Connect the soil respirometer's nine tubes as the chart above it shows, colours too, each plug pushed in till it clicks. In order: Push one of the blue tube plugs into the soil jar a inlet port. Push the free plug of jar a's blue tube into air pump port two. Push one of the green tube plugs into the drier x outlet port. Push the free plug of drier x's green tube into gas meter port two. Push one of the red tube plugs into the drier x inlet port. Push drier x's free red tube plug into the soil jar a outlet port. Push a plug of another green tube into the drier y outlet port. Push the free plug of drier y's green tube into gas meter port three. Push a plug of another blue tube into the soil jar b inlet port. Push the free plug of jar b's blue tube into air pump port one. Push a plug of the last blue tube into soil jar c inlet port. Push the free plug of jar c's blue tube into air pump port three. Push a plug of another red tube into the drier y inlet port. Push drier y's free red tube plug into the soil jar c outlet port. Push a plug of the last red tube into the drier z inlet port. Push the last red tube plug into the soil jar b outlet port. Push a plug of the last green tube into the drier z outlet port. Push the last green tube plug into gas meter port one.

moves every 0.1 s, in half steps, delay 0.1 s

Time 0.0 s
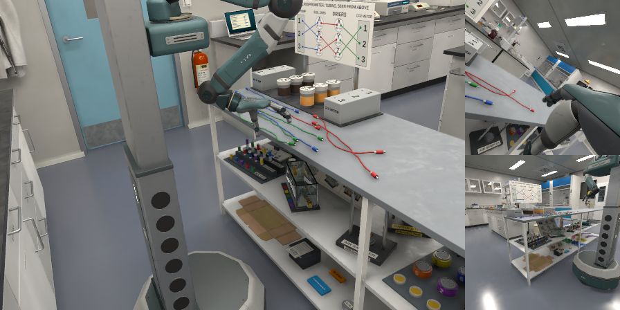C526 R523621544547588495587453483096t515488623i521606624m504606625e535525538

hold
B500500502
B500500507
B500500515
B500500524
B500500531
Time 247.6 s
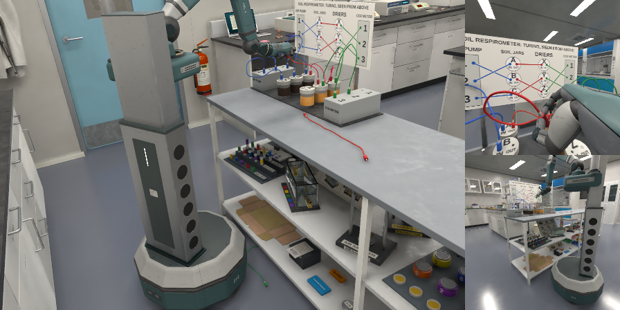C526 R559603716537562569593470478001t518535605i519557607m506545563e489496671

R498550547535504512500t502512495i502488493
R498554534531504511500t502507497i501492496m500501499
R498554528526504511500t501506498i501493497
R499550523524502509500
R498546520519502507500m500499500
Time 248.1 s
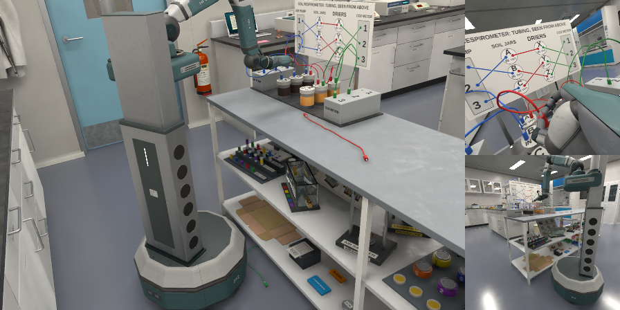C526 R558616728533543584594488469002t518534606i519557608m506546562e495512680

R498542515516502505500
R500536513512502505500
R501532508508502504500
R501526504505500503500
R500522500
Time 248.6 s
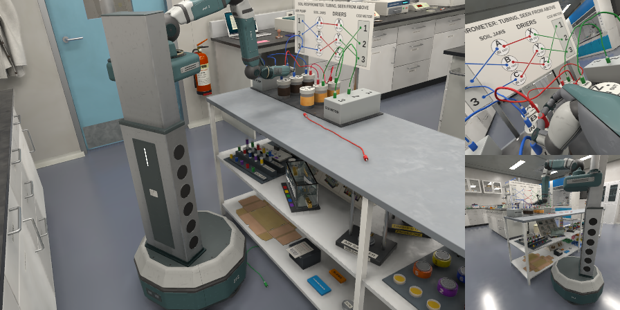C526 R558626732532534588594497467002t518534606i519557608m506545562e499525685

R500518500500500500500
R499512498
R499506498
R500502500
hold
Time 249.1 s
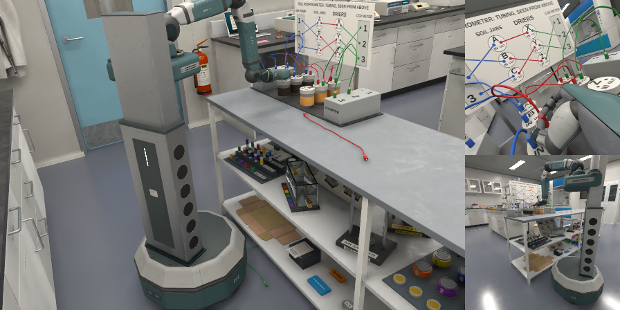C526 R558629732533534588594497466002t518534606i519557608m506545562e500529685

hold
R501504497
R501508496
R501510496
R499508498
R500508500
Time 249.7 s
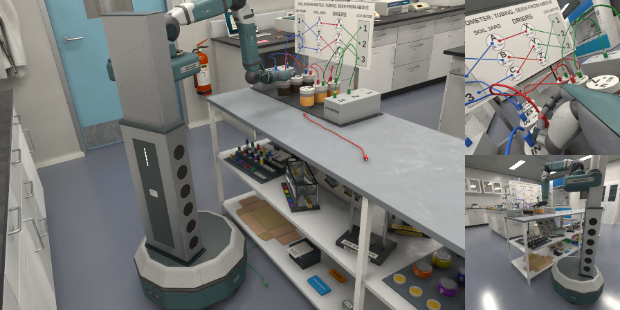C526 R558631731533534588594497466002t518534606i519557608m506545562e500530685

R500510500
R500510500498500501500t502509496i502491495m500500501
R498512501494500502500t501511495i502490494
R498514501492498501500t501512494i502488493
R497514499491498499500t501513493i502487492
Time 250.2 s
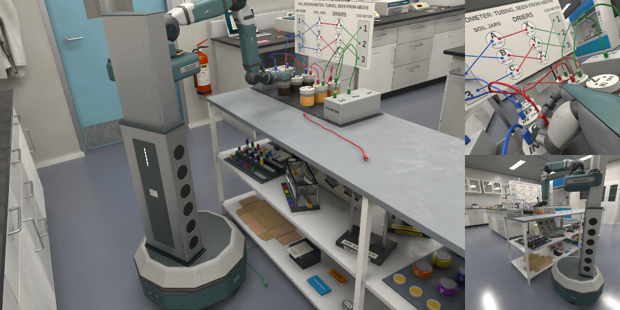C526 R558633731532536587594496467001t519535606i519557607m506545563e500531685

R496514499493498498500t501515493i502486492
R496516499493498498500i502485491
R494520502492498496500t500515493
R494524502494498495500
R496524501496498495500
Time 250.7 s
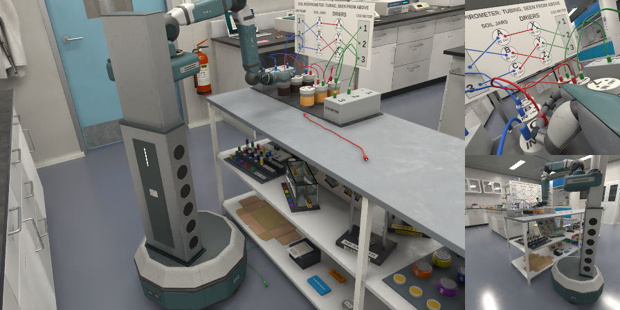C526 R558634731532540586595490469001t520536605i520558608m506545563e500532685

R494524500496498495500
R494526500498498494500
R494528502
R494528502498500501500
hold
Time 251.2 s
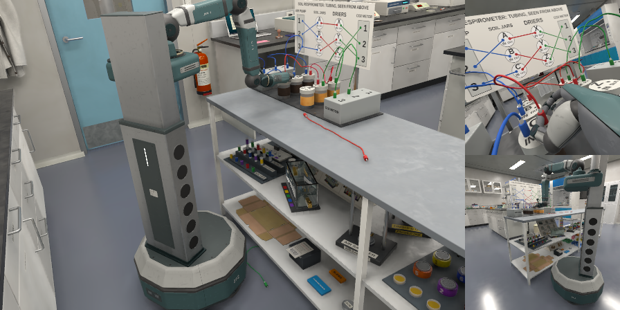C526 R558635731534539586594484470000t522537604i520559607m506545563e501535686

hold
R496518499502502512500
R498510501504504520500
R500506500504504518500
R500504500504504513500t499509495i501487494
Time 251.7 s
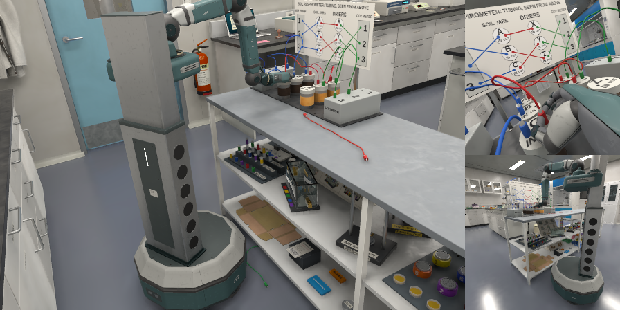C526 R557635731531541586595492469000t521537605i520559607m506545563e500532686

Rt500504498i500495498
R500506500t501499500i500501500
R500506500501500502500t502498500i501503500
Rt501496500i500504500
Rt501497500i500503500
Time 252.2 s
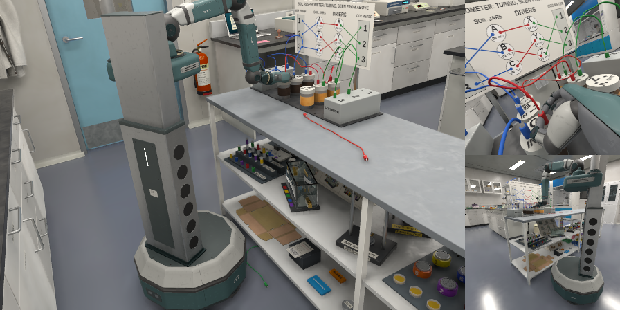C526 R557635731531541586595497468003t521535605i520561607m506545563e500531685

R500502500
Rt498498501i499501500m500499505
R499500498t497498501m500500506
R496494487500502500500t497498501i499501500m500500506
R487486473500504500500t498498501m500500506
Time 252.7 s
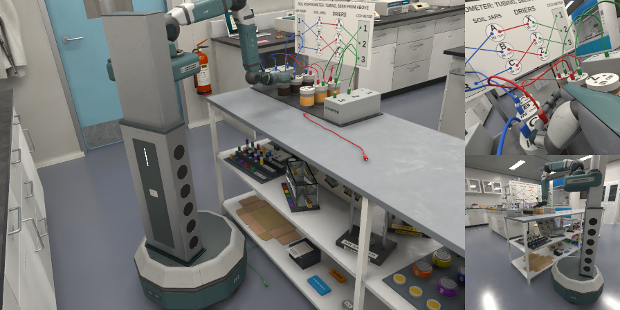C526 R557635731531540586595497468008t519531606i518564608m506544568e500531686

R475478455498504501500m500499505
R465472444496506499500i499500500
R464470425481504500500m500500502
R469472409465502501500
R486480404454500502500
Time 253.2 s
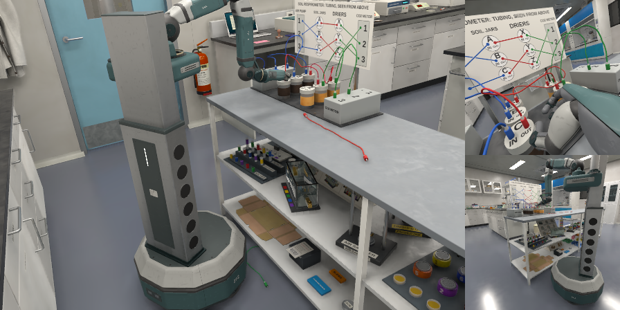C526 R550629715534549580593493464010t518530607i518565608m506544574e500521680

R506492406451498503500
R522506411447496506500
R534514414449494510500
R544518415449492512500
R549524415452488513500
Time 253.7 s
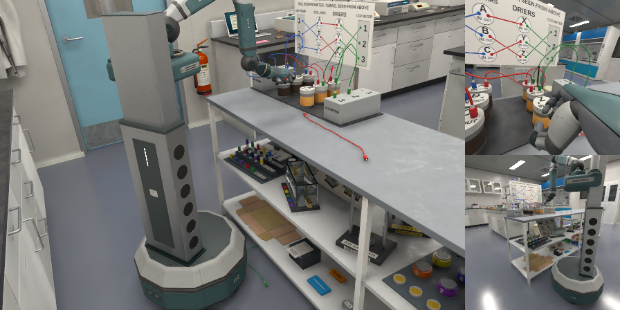C526 R554630689528582550595483473010t518530607i518565608m506544574e499507665

R548528420454486514500
R547528422459484515500
R543530430463484516500
R537534438467482515500
R531538451473482513500
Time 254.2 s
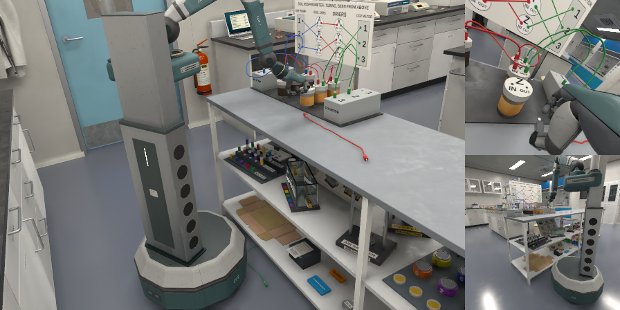C526 R566639669511598518599490493010t518530607i518565608m506544574e502507654

R524542463479484513500
R519544473484486509500
R513542481487490506500
R507538487493494504500
R502532493497496503500
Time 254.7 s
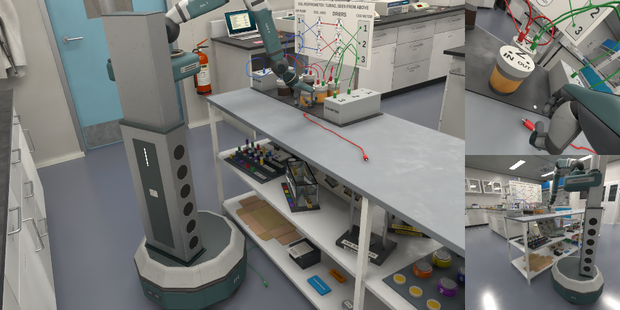C526 R571650660501600502600499507010t518530607i518565608m506544574e507516650

R501524497498498501500
R500518500
R500508500
hold
hold
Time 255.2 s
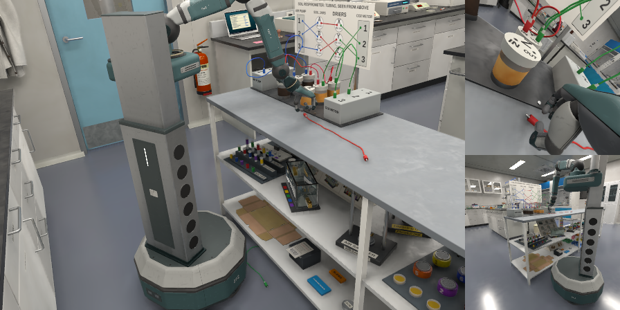C526 R571655660500600501600500508010t518530607i518565608m506544574e509521650

R498510501
R498518501
R499522503
R501520502
R500518500
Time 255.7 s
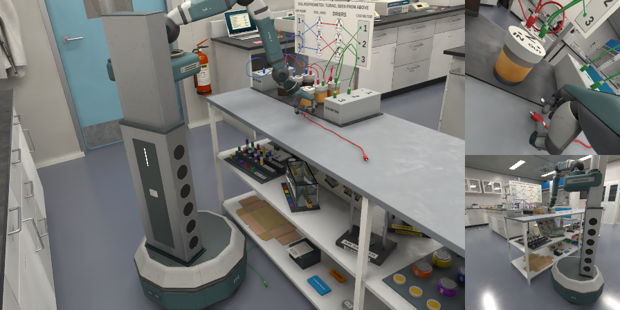C526 R570659660500600501600500508010t518530607i518565608m506544574e510524650

R500514500
R500512500
R500510500t500505500i501495500
hold
Ri501496501
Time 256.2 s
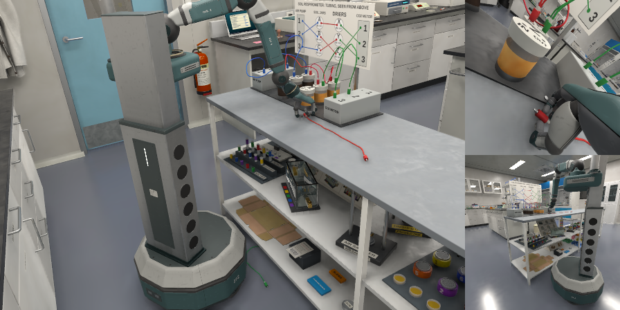C526 R570662660500600501600500508006t518532606i518562607m506544574e511527650

Ri500496501
Rt500497500i499500500
R498504501t500499499i500499499m500500498
R497504499500502500500m500500497
R497504499506510500500t500502499i500497499m500500497
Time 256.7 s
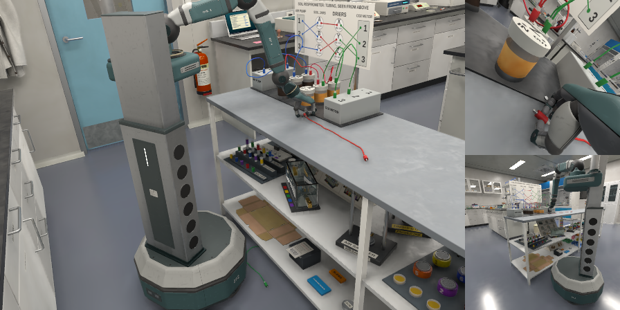C526 R571662660500600501600500508004t518532606i518560607m506544573e511527650

R497504499515520502500m500500497
R497504499521530500500i500498500m500500497
R497504499527536498500m500500497
R497504499530540497500
R497504499532540494500
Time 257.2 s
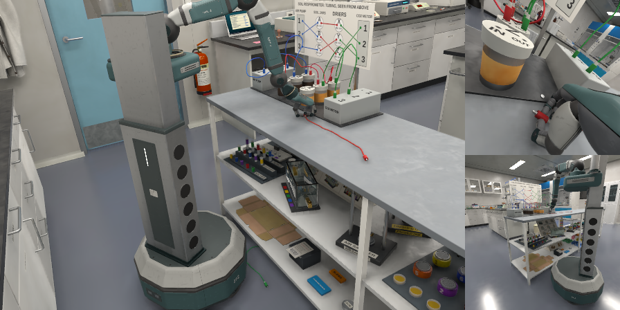C526 R570662660504598519599499484003t517534605i518559607m507544568e511528649

R497504499532538490500
R497504499532536488500
R498504501533534485500
R498506501534534483500
R496506501536530480500
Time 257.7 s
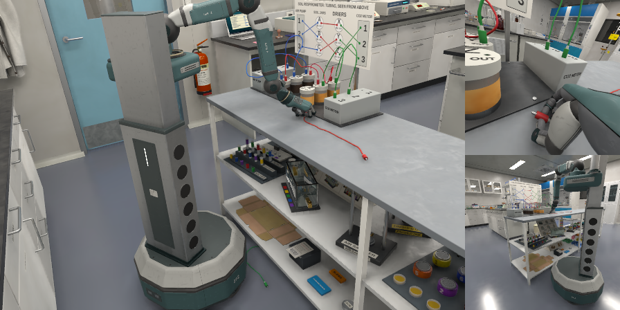C526 R571662661524587543588499452002t518534605i518559607m507544568e512531648

R496504501533526479500
R498504501527520481500
R498504501520514485500
R500504500512508490500
hold
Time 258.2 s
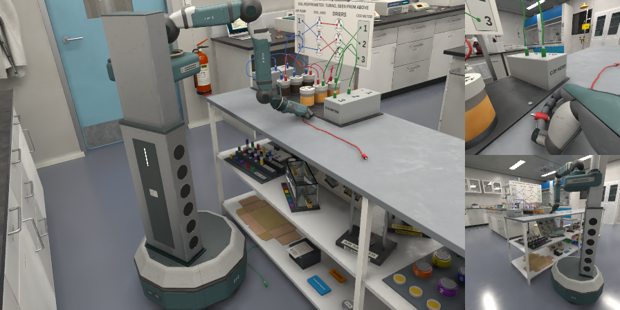C526 R571661662546569555577500436002t518534605i518559607m507544568e513539648

hold
R500500500t500503499i500496499
R500496500t501508497i502492496
R501486502t502513494i503487493m500500499
R497476503500498500500t502515492i503485491m500500497
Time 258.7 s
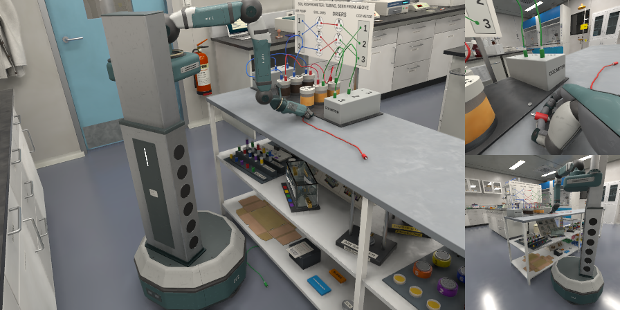C526 R571661662547568556577500436001t518534605i519558607m507544568e514540648

R487466511489490497500t502515492
R476458518475480493500i499486492m500500497
R468460525466472492500m500501498
R465466528462470491500
R463470529462468491500
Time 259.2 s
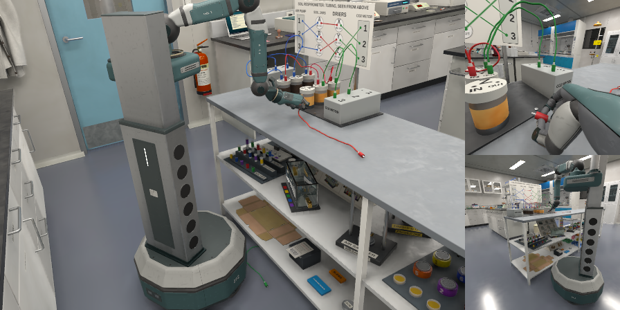C526 R566651665542577548585484450001t517535606i519557607m507544563e512531650

R463472530462468491500
R463474530461468489500
R464474532461468489500
R464474532463468489500
R465476534462468487500
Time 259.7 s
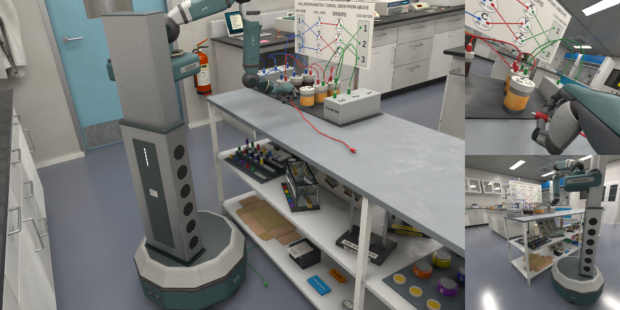C526 R556644672539588529592464487001t518535606i519557607m507545563e509522656

R467478536462468487500
R468480539462468487500
R470482543464468486500t501515492i503485491m500500499
R471482547464468484500
R475484552465466484500
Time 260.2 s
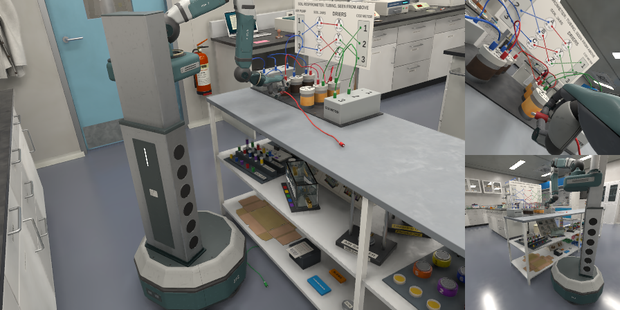C526 R547639681545589510584455530001t517535606i519557607m507545563e505517664

R477488560465466484500
R486486563467466483500
R498480566467466481500
R516470564466468479500
R531462557466472477500
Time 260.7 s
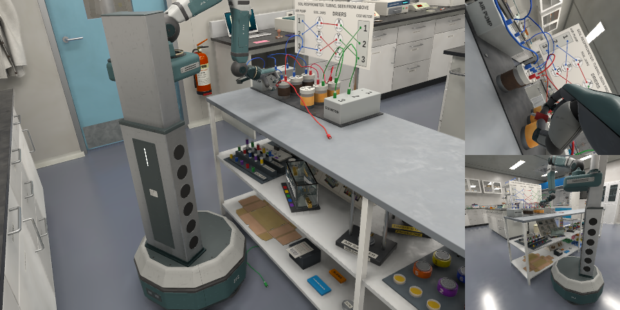C526 R545633697559581498560458568001t517535606i519557607m507545562e499513674

R545454549467476477500
R553454536468482479500
R562460518469486481500
R566470502468490479500
R560486485471492480500
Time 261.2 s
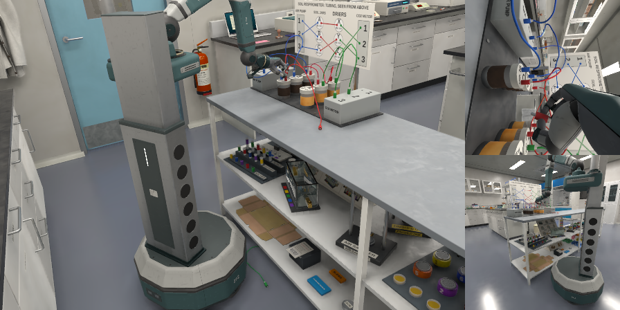C526 R560622705575565487538473588001t517535606i519557607m507545562e494506676

R554498472474496483500
R548506466476498484500
R542510466479500488500
R536512468482500491500t501515492
R533514471484500490500
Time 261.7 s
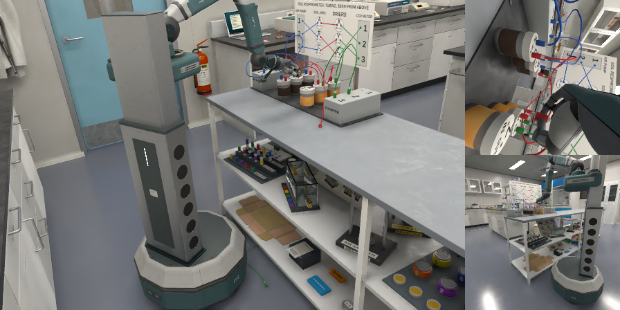C526 R573622698584549476533489594001t517535606i519557607m507545562e498510673

R524520476487500492500
R518522484492500494500
R510522491
R503522497
R499518498500500500500
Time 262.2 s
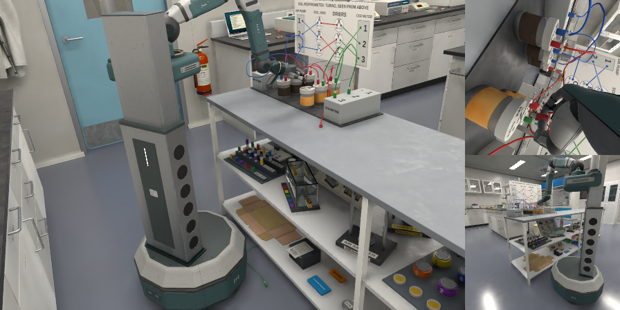C526 R579627693586542472533495594001t515535606i519557607m507545562e502517671

R500512500
R500506500
hold
hold
R498502501506502498500
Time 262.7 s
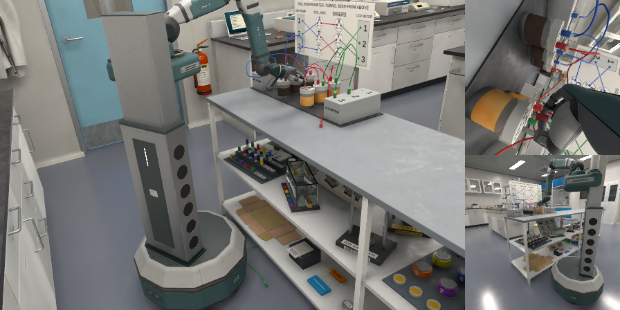C526 R579629693586542472533495594001t515535606i519557607m507545562e503519671

R499506503514504498500
R499508503516504497500
R500506500514504498500
R500506500508502498500
R500508500504500499500
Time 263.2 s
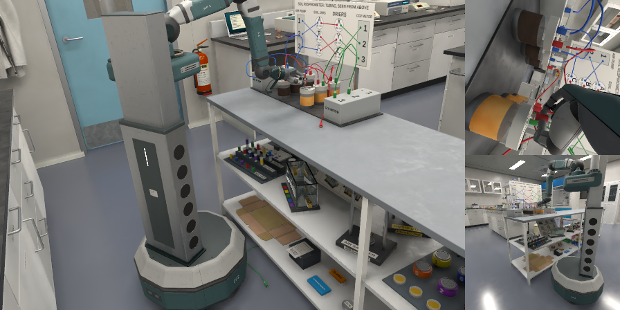C526 R578631693586544474536484592001t515535606i519557607m507545562e505523671

R498510501502500499500
R500510500501500502500
R500512500501502510500
R500512500504502518500
R497512499505504522500
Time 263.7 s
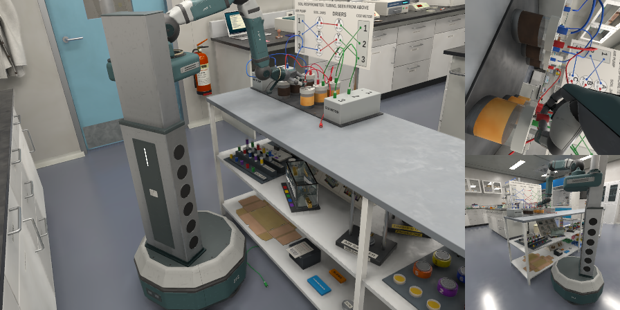C526 R579633693584547474537484591000t513536605i519557607m507545562e505524671

R495514497505504522500
R492516496505506522500
R492518496505506522500
R492520496502504514500
R492524494500502506500
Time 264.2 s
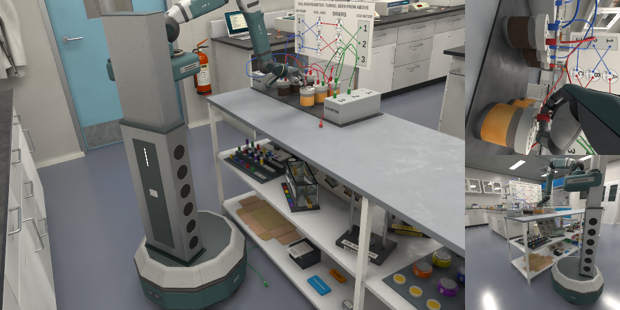C526 R578634693573562473544486589000t512536605i519557607m507545562e503519670

R492528494t508514492
R492530494501502502500
R491534492
R492536494
R492530496
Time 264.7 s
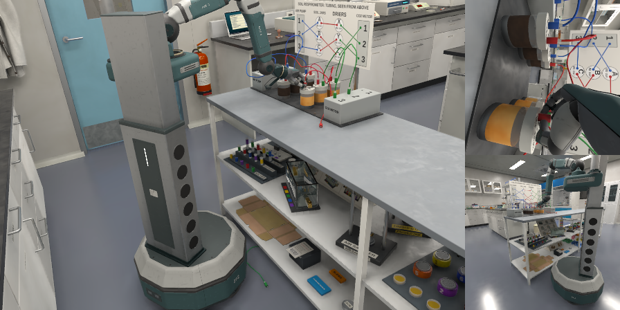C526 R578635693573563474545484588000t512537605i519558606m507545562e504520670

hold
hold
R495520497495498506500
R496510499494498506500
R498506501493498504500
R498504501t505511495i502489495
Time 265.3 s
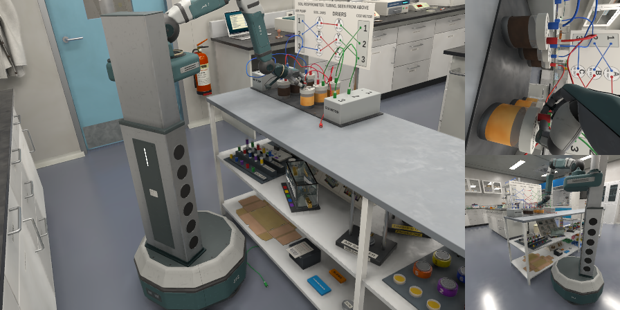C526 R578635693572564473545486588000t513536605i519557606m507545562e504519670

R498504501496498501500t501504498i500496498
Rt498500499i499501500
Rt498497500i498503500
Rt499496500i499505500
Rt500496500i500504500
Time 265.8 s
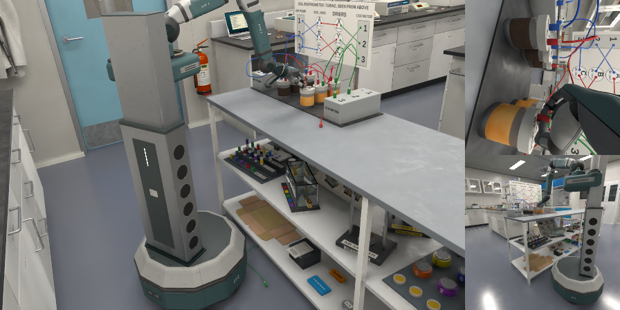C526 R578635693572564473544489589003t512534606i519559607m507545562e503518670

hold
Rt502499500m500499503
R498498501t504500500i500501500m500498507
R489490504500498500500t504500501m500499509
R475480508t503499501i499501501
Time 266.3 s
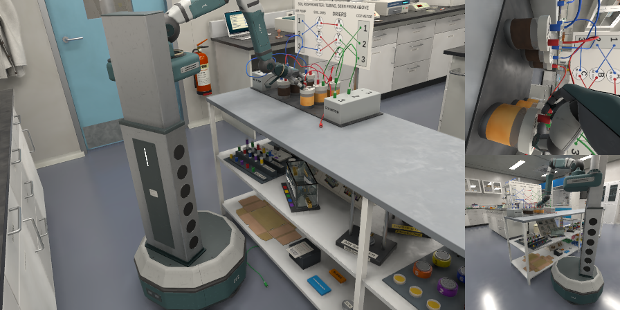C526 R577635693572564473544489589008t514530606i518563607m507543567e503518670

R460468506500496500500t502499501m500501505
R449462499501498502500
R445464473509508510500t501500500
R451472444519520519500
R473484427524530522500m500500501
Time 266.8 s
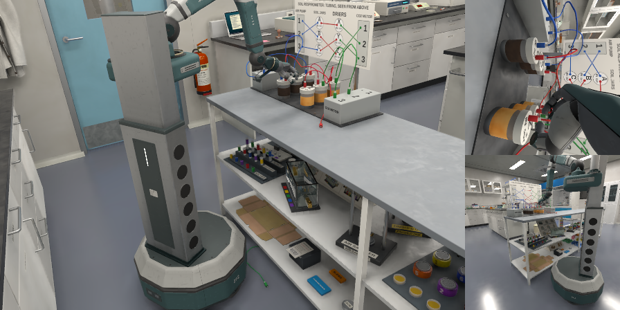C526 R565627690568569474547487587010t517529607i518564608m507544573e498508670

R497498417524536524500
R515506414524538524500
R521510414524540522500
R523510413525540519500
R525510414524540517500
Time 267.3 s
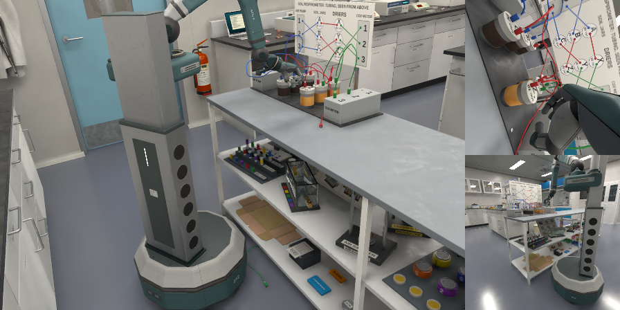C526 R565628669542587474576482562010t517529607i518564608m507544574e497501658

R527512414524540516500
R527514414524540516500
R527516414524540516500
R527518414523540514500
R528522416523540514500
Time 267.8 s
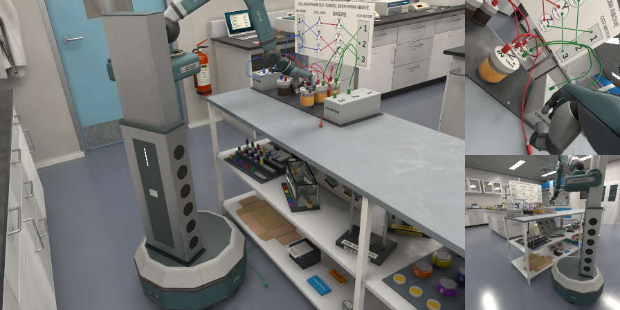C526 R571632647519597483596485525010t517529607i518564608m507544574e500503645

R527528420523540514500
R523534428522538510500
R522540436519534509500
R518544452517528507500
R516548464514524506500
